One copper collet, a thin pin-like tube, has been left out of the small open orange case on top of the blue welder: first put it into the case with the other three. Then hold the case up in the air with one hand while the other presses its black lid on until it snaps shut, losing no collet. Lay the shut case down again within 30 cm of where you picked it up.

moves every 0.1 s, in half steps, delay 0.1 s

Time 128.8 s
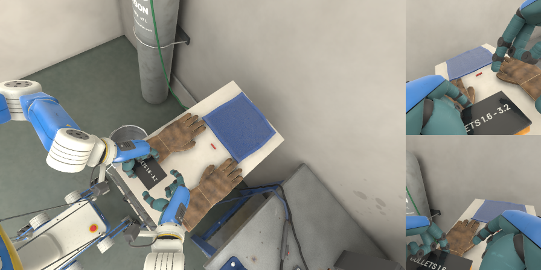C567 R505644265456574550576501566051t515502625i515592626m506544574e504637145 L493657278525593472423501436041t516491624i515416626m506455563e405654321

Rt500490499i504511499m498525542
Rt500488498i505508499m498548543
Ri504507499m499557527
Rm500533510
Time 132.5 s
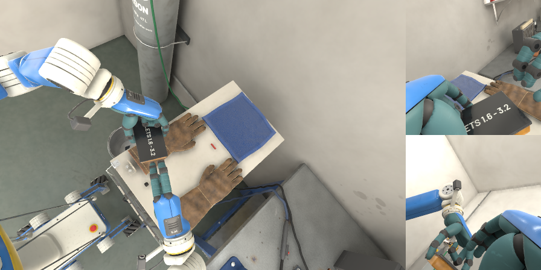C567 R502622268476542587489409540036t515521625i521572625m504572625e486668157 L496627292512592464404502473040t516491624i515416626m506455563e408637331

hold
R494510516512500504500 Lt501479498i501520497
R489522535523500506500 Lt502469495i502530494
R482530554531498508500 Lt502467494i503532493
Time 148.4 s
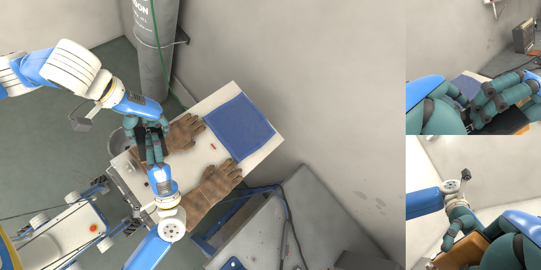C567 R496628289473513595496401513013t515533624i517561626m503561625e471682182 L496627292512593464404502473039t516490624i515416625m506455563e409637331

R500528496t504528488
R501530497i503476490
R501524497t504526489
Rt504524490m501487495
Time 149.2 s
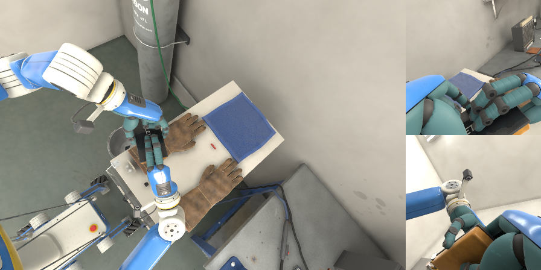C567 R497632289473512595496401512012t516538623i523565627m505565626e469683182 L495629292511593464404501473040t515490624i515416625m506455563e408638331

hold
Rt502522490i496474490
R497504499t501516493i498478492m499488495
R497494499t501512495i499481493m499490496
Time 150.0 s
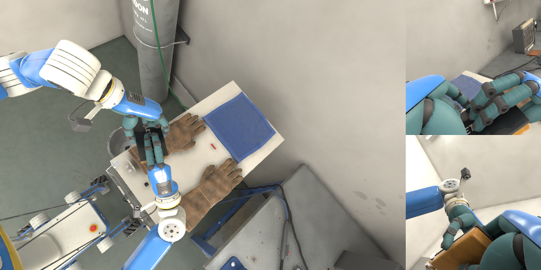C567 R497628289473513595496401513014t516534624i522562626m504563626e471682182 L496627292512593464404503473040t515490624i515416625m506455563e409637331

Ri499491498m500497499
Rt500507498i499492498
hold
hold
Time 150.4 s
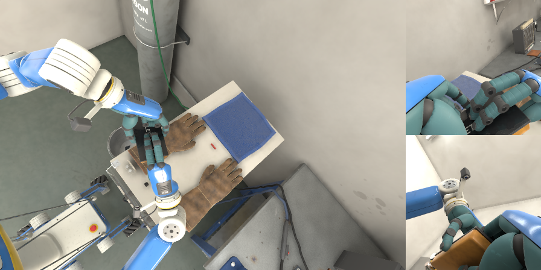C567 R497628289473514595496401513015t515533624i521562626m504563626e471682182 L496627292512593464404502473040t516490624i515416625m506455563e409637331

Ri500493498
hold
hold
Rt500507498m500498499 Lt501467493
R496496498
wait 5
Rm500498500
hold
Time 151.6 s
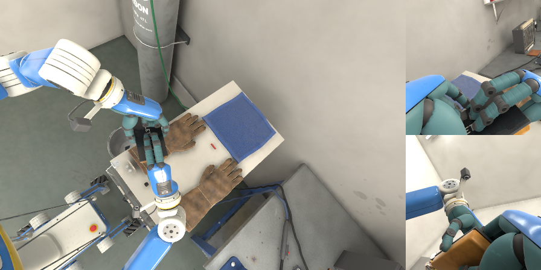C567 R496628289473514595496401513015t515532624i521562626m504563626e471682182 L496627292512593464404502473040t515490624i515416625m506455563e409637331

Rt500508498
hold
hold
Ri500494498
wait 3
Rm500499499
hold
hold
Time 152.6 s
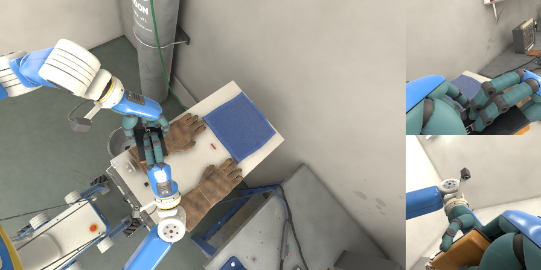C567 R496628289473514595496401513015t515532624i522562626m504563626e471682182 L496627292512593465404502473040t515490624i515416625m506455563e409637331

Rt501507498i499495499
Rt500503499i500498499m500499500
Rt500499500i500501500m500501500
Rt500497500i500503500m500503500
Rt500495500i500505500m500505500
Rt500493500i500508499m500506500
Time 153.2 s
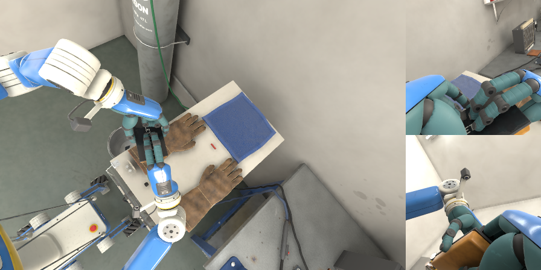C567 R496628289473514595496401513019t515530624i522564626m504564626e471682182 L496627292512593465404502473040t515490624i515416625m506455563e409637331

Rt500495500i500505499m500504500
Rt500498500 Lt503466493
hold
Ri500499500m500499499
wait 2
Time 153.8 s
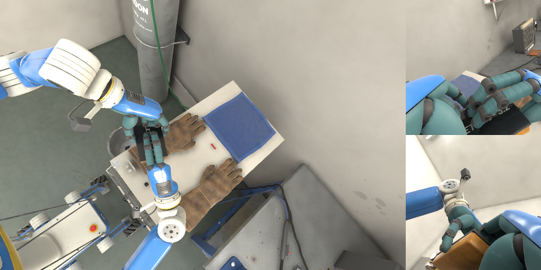C567 R496628289473514595496401513029t515525624i522569625m504569625e471682182 L496627292512593465404502473039t514490624i515416625m506455563e409637331

R502496484t500497500i500503500m500503500
R507494467497500499500
R512488449488500496500
R515482438477500494500
R516474433470500491500e571444404
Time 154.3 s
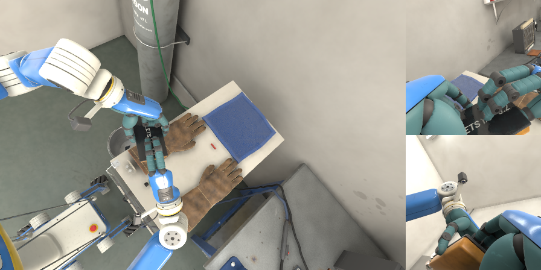C567 R498627283473519594495402518035t515522624i522572625m504572625e476680173 L496627292512593464404502473039t514490624i515416625m506455563e409637331

R516468433466500491500e578428403
R514464444465500489500e575418414
R510466456467500490500e564420433
R504476476480500494500e542444461
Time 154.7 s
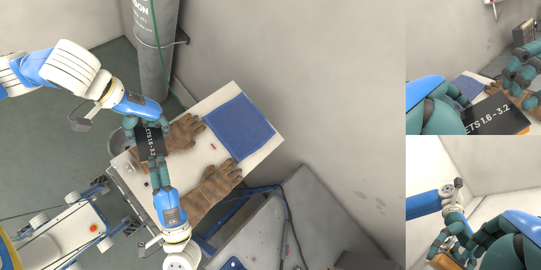C567 R501623272475538589490408537035t515522624i522572625m504572625e486669159 L496627292512593465404502473039t514490624i515416625m506455563e409637331

R499488491491500497500 Lt504466493
hold
hold
hold
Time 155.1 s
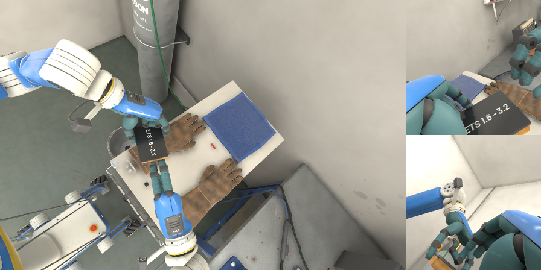C567 R502621268476547585487412545035t515522624i522572625m504572625e492662153 L496627292512593465404502473040t515490624i515416625m506455563e409637331

R501494483t500488500i500512500m500512500 L511516491501492502500
R506490465 L528536477503484501500
R512484445 L544558465503478501500
R515482435 L552568459503476501500
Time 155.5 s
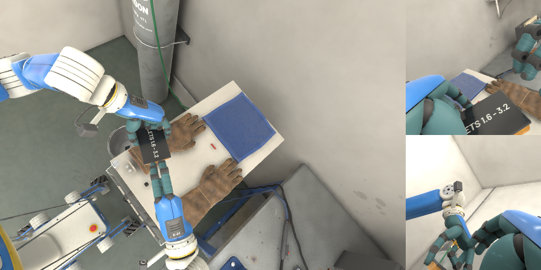C567 R503621266476547585487412545053t515513624i522581626m504581625e491662152 L498630291513593466405502469040t516490624i515416625m506455563e410637330

R514482441m500501500 L557580459504476502500
R510486456 L559586459504476502500
R504492476 L554594463503476501500
L548598467503476501500
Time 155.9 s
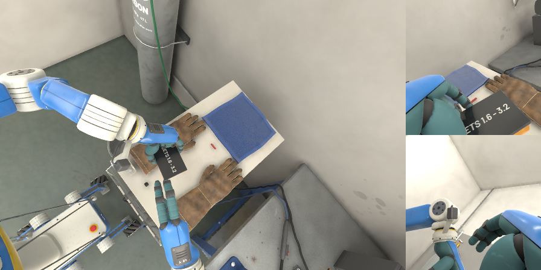C567 R506618255476547585487412545059t515510624i522584625m504584625e488662147 L509645283517594470411501454040t516490624i515416625m506455563e416642322

L539600472503476501500
L531596478503478501500e513530461
L518586484503482501500
L508574490503488501500
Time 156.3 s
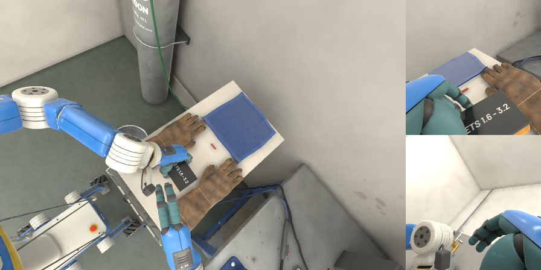C567 R507618254476547585487412545059t515510624i522584625m504584625e487662146 L519667277520595475420501440040t516490624i515416625m506455563e420650312

L501548497502494499500
L498526501
L497512502
L496508500t501474496i502525496
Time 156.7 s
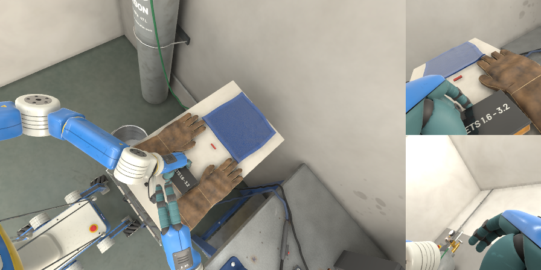C567 R507618254476547585487412545059t515510624i522584625m504584625e487662146 L520676276521595477423502437040t516490624i515416625m506455563e419653311

Lt500491500i500509500
L497500499t500501500i500499500
L497500499t500503500i500497500
Lt500505500i501496500
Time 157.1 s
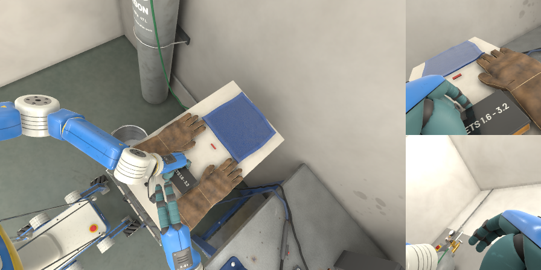C567 R506618254476547585487412545059t515510624i522584625m504584625e487662146 L520677276521595477423502437042t516492624i514414625m506455563e418654310

Lt500512500i501490500m500501505
Lm500502507
Lt499509499i500497500m500502507
Lm500500506
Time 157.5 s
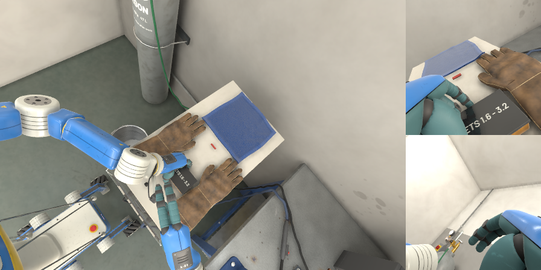C567 R506618254476547585487412545059t515510624i522584625m504584625e487662146 L520677276521595477423502437056t516501625i515405625m506457567e418654310

Lt498501499i500502500m500499504
Lt498499500m500499503
Lt498498500
Lt499497500
Lt499496501
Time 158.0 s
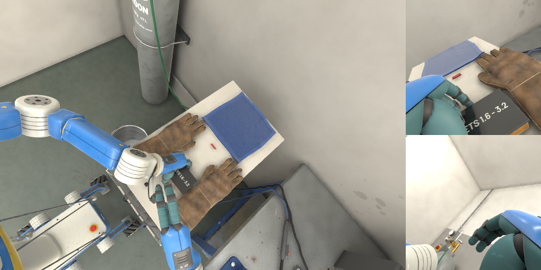C567 R506618254476547585487412545059t515510624i522584625m504584625e487662146 L520677276521595477423502437056t515503624i515407625m506457574e418654310

Lt499496501
Lt499496501
R497496502 Lt499496500
Lt499496500
Lt499496500
hold
Lt500497500
hold
L498488501
R498498501 L498470501t499498501
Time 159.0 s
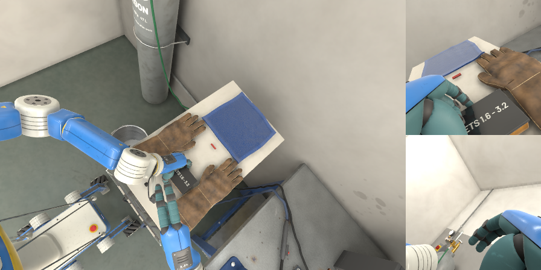C567 R506618254476547585487412545059t515510624i522584625m504584625e488662146 L520677276521595477423502437053t515499624i515407625m506457574e418654310

L488444503t500500501
L470420505t500501500
L456404509t500502500e501468528
L448396512e501464531
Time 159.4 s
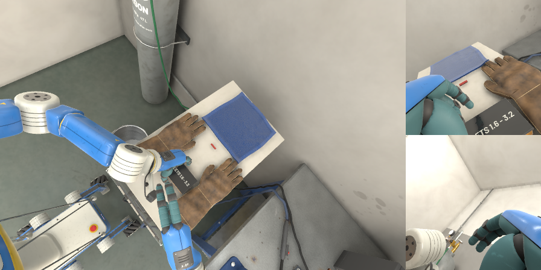C567 R507618254476547585487412545059t515510624i522584625m504584625e488662146 L517667277521595477423502437052t515498625i515407625m506457574e419652312

L451400513e503464527
L457416511e506470520
L471442507
L483470504
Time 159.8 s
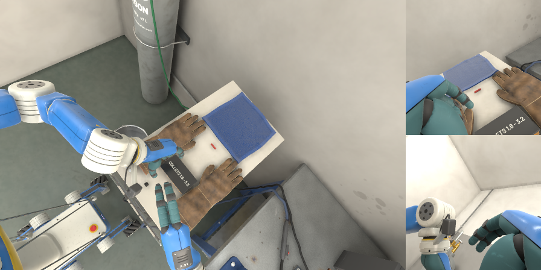C567 R506618254476547585487412545059t515510624i522584625m504584625e487662146 L509650279522595477423502437053t515500625i515407625m506457574e419645317

hold
hold
hold
hold
